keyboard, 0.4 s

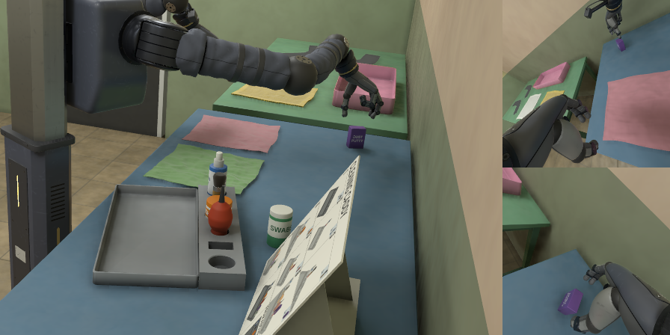R 371 562 1907, 0 100 0, 98 0 20, 70, tips 15 5 124, 24 89 125, 6 89 125, -10 40 66, -21 39 59. L -91 497 2030, 0 100 0, -91 0 -40, 41, tips 15 -18 124, 23 -75 125, 7 -75 126, -10 -40 66, -21 -39 60. Base. Camera 669, 3 37 93, 100 -9 0

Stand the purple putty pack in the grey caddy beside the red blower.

R> d1 f5 L> x1
